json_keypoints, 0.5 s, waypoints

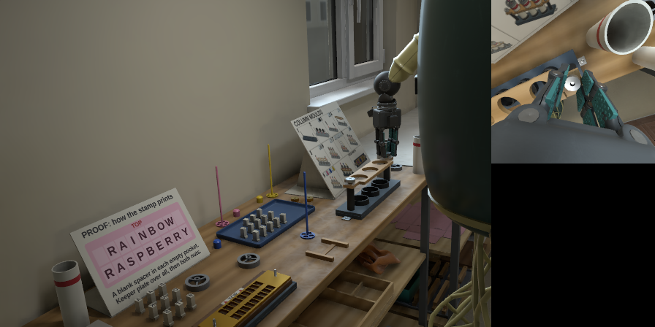R 355 -800 129, 1 -1 -100, -81 -59 0, 25. Camera 140 784 558, 42 -87 -27, -91 -41 -8
{"arm": {"points": [354.1, -798.5, 249.1, 373.3, -786.6, 129.0, 336.6, -813.2, 129.1]}}

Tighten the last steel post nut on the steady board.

{"arm": {"points": [353.9, -798.2, 249.5, 370.8, -795.4, 129.6, 340.1, -804.3, 129.4]}}
